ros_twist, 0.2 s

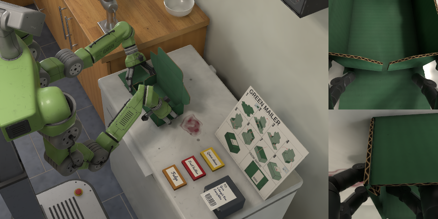R 584 -57 30, 51 3 -86, -6 100 0, 7, tips 19 -14 144, 18 9 144, -18 10 142, -18 -13 144. L 564 160 31, 4 -68 -73, -100 -5 0, 126, tips 18 78 146, 18 -73 147, -18 -49 146, -18 51 146. Base. Camera -55 -1093 1623, 31 53 -79, 88 -48 2

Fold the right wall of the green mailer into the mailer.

right_twist: {linear: {x: 0.002, y: 0.000, z: 0.002}, angular: {x: 0.00, y: 0.00, z: 0.00}}
right_gripper: {position: 0.006}
right_thumb: {thumb_x: 0.000, thumb_y: 0.000, thumb_z: 0.000}
right_index: {index_x: 0.000, index_y: 0.000, index_z: 0.000}
right_middle: {middle_x: 0.000, middle_y: 0.000, middle_z: 0.000}
right_ring: {ring_x: 0.000, ring_y: 0.000, ring_z: 0.000}
left_twist: {linear: {x: 0.003, y: -0.001, z: -0.035}, angular: {x: 0.00, y: 0.00, z: 0.00}}
left_gripper: {position: 0.121}
left_thumb: {thumb_x: -0.006, thumb_y: 0.030, thumb_z: -0.017}
left_index: {index_x: 0.000, index_y: 0.000, index_z: 0.000}
left_middle: {middle_x: 0.000, middle_y: 0.017, middle_z: -0.001}
left_ring: {ring_x: 0.000, ring_y: -0.022, ring_z: 0.005}
cmd_vel: {linear: {x: 0.000, y: 0.000}, angular: {z: 0.00}}
